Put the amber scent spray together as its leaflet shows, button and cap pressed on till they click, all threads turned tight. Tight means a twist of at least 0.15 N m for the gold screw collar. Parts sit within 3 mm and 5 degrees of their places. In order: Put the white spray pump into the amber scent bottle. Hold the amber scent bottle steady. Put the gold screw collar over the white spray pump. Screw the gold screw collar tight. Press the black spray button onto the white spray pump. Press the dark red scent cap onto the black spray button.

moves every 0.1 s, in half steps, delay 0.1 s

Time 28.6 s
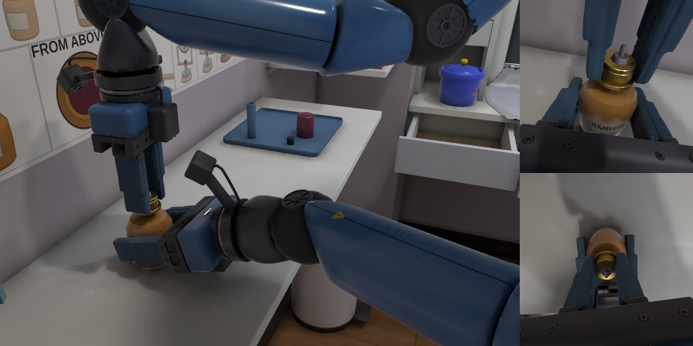C527 R465571370500600500546500589026e544519377 L460583371413529539541500591060e555544286

R502504501500614500500
R502504501500614500500
R502504501500616500500
R501504502500616500500
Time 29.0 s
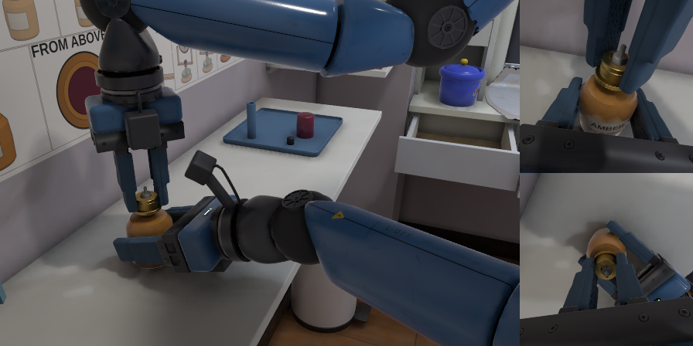C527 R465571370500600500598500522026e544519377 L460583371413529539541500591060e555544285

R502504501500616500500
R502504501500616500500
R502504501500616500500
R502504501500616500500
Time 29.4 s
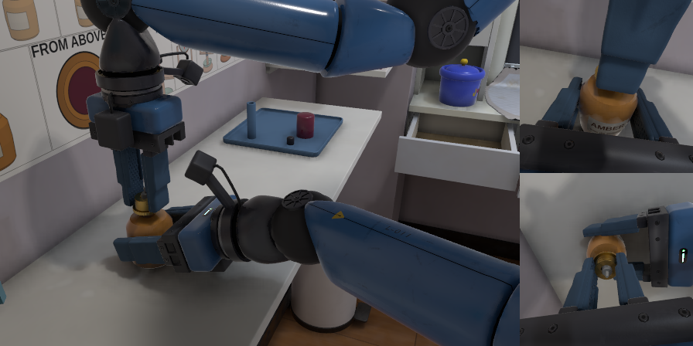C527 R465571370499600500578500438026e544520377 L460583371413529539541500591060e555544285

R502504501500616500500
R502504501500616500500
R502504501500616500500
R502502501500614500500
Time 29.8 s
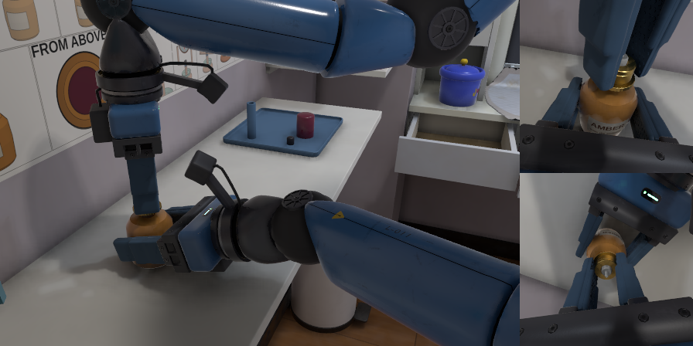C527 R465571370499600500501500400026e544520377 L460583371413529539541500591060e555544285

R502502501500616500500
R500502500500616500500
R500502500500614500500
R500502500500616500500
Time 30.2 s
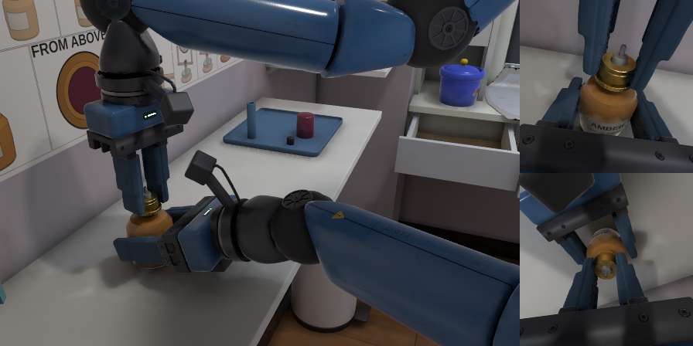C527 R465571369500600500423500436026e544519377 L460583371413529539541500591060e555544285

R500502500500616500500
R500502500500614500500
R500502500500614500500
R500502500500614500500
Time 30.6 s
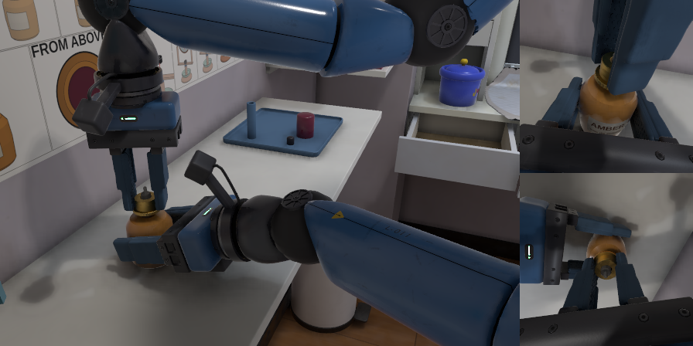C527 R465571369500600500402500519026e544519377 L460583371413529539541500591060e555544285

R500502500500614500500
R499502502500608500500
R499502502500596500500
R500502500500560500500
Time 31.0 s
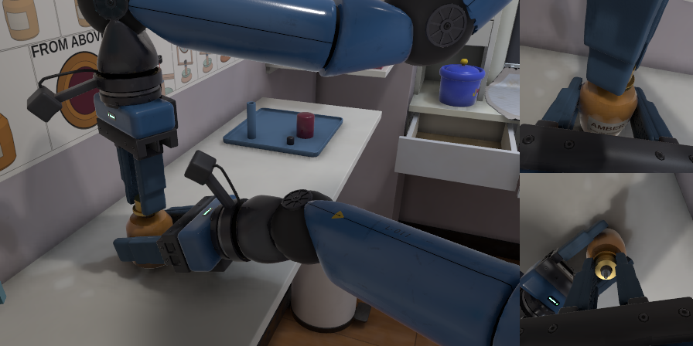C527 R465571370500600500449500586026e544519377 L460583371413529539541500591060e555544286

R500502500500524500500
hold
hold
R500502500500500500510
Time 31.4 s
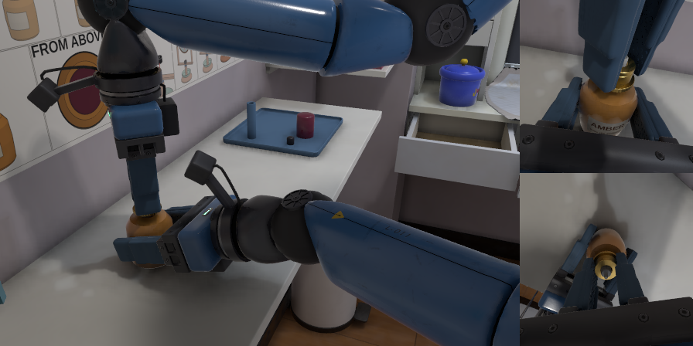C527 R465571370500600500467500594026e544519377 L460583371413529539541500591060e555544285

hold
hold
hold
R500498500500494500500
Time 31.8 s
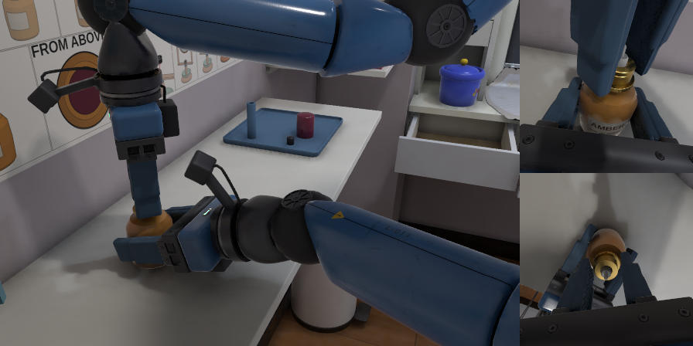C527 R465571370500600500467500594036e544519377 L460583371413529539541500591060e555544285

R500498500500468500500
R500498500500438500500
R500498500500412500500
R500498500500394500500
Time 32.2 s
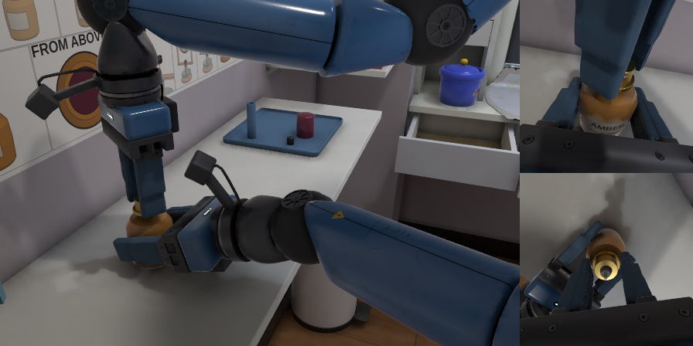C527 R465571370501600500430500571036e544519377 L460583371413529539541500591060e555544285

R500500500500388500500
R500500500500386500500
R502500501500384500500
R502500501500384500500
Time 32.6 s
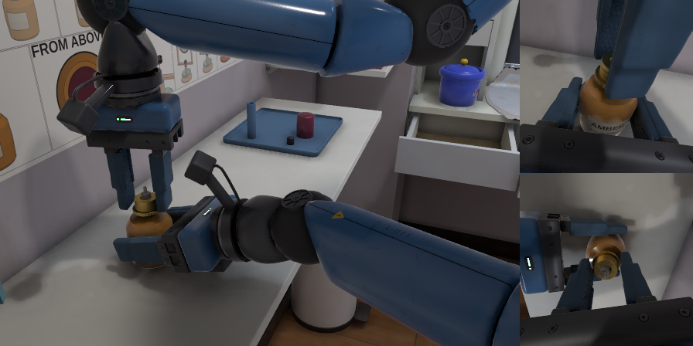C527 R465571370500600501400500491036e544519377 L460583371413529539541500591060e555544285

R500500500500386500500
R500500500500386500500
R500500500500386500500
R500500500500386500500
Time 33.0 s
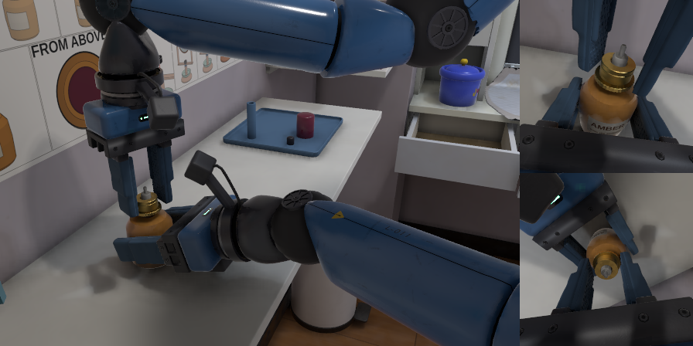C527 R465571370500600500444500417036e544519377 L460583371413529539541500591060e555544285

R500498500501386498500
R500498500501386498500
R500500500500386500500
R500500500500386500500
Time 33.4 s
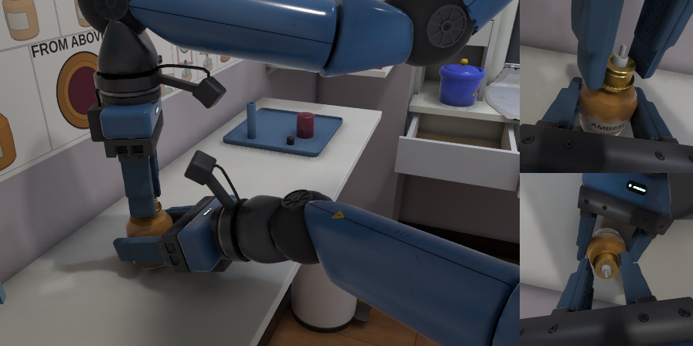C527 R465571370500600500528500404036e544519377 L460583371413529539541500591060e555544285

R500500500500386500500
R500498500500386500500
R502500501500384500500
R502500501500384500500
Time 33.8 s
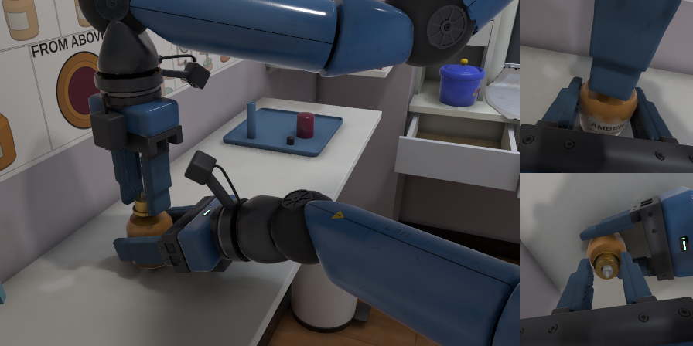C527 R465571370500600500592500462036e544519377 L460583371413529539541500591060e555544285

R500500500500386500500
R500498500500386500500
R500498500500386500500
R500500500500386500500
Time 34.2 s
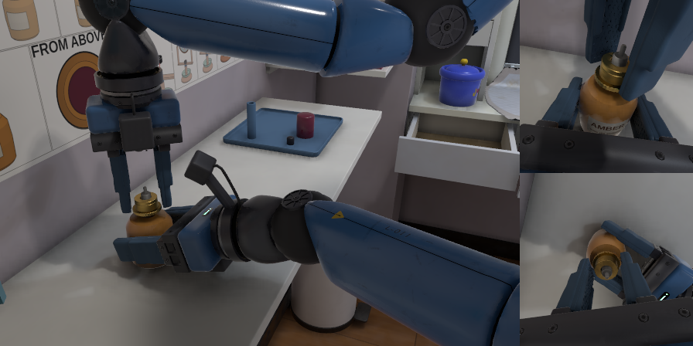C527 R465571370500600500588500547036e544519377 L460583371413529539541500591060e555544285

R500500500500386500500
R500500500500390500500
R500500500500412500500
R502498501500440500464
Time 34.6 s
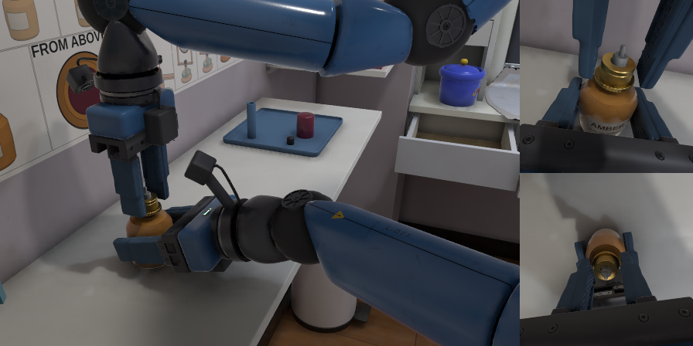C527 R465571370501600500528500596036e544519377 L460583371413529539541500591060e555544285

R502498501499470502500
hold
R500500500
hold
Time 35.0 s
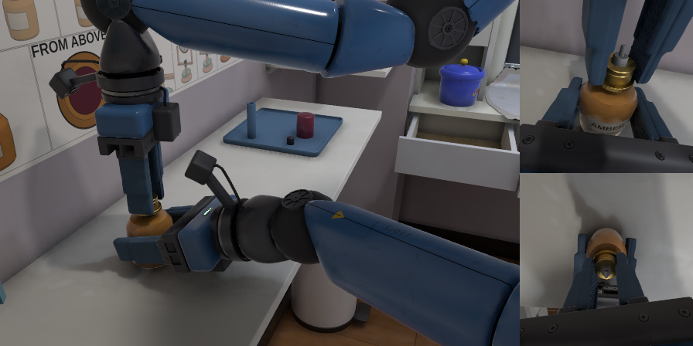C527 R465571370500600500515500599026e544519377 L460583371413529539541500591060e555544286

hold
R500500500501504498500
R500500500500530500500
R500500500500562500500
R500500500500588500500
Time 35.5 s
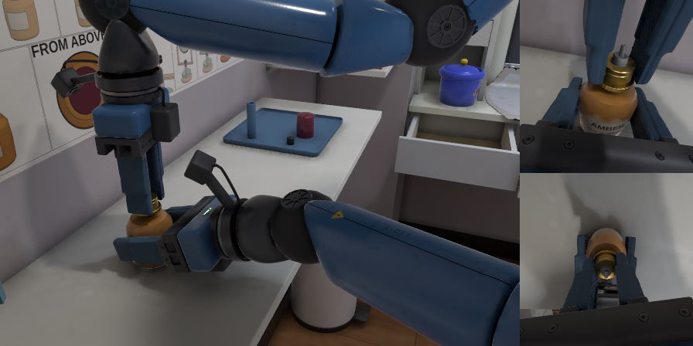C527 R465571370500600500531500595026e544519377 L460583371413529539541500591060e555544286

R500500500500606500500
R500500500500614500500
R500500500500614500500
R499500502500614500500
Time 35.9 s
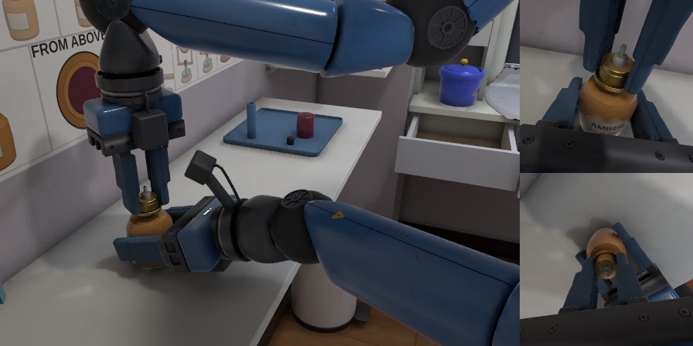C527 R465571370500600500591500542026e544519377 L460583371413529539541500591060e555544286

R499500502500614500500
R499500502500614500500
R500500500500614500500
R502502501500616500500
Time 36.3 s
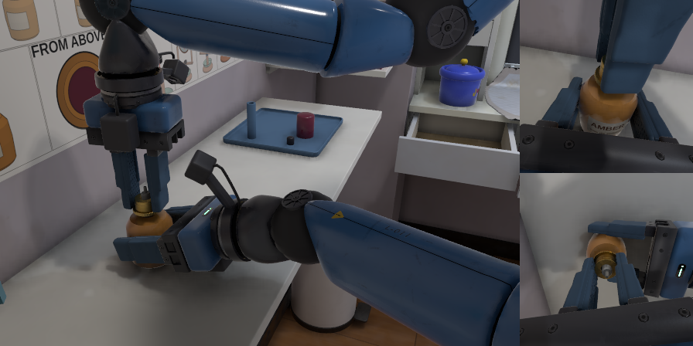C527 R465571370500600500590500457026e544519377 L460583371413529539541500591060e555544286

R502502501500616500500
R502502501500614500500
R502502501500614500500
R502502501500614500500
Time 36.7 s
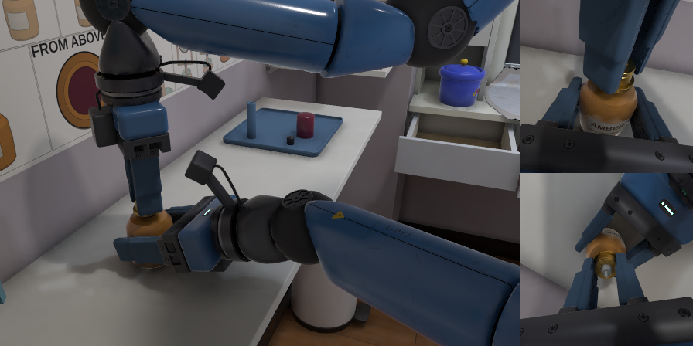C527 R465571370499600500524500403026e544519377 L460583371413529539541500591060e555544285

R502502501500614500500
R502502501500616500500
R502502501500616500500
R500502500500614500500
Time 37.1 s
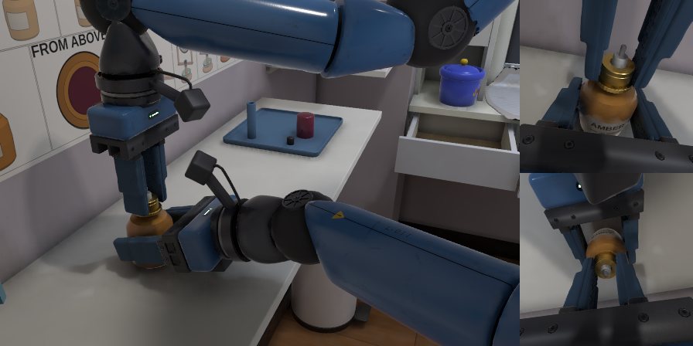C527 R465571370499600500439500420026e544519377 L460583371413529539541500591060e555544285

R500502500500614500500
R500502500500614500500
R500502500500614500500
R500502500500614500500
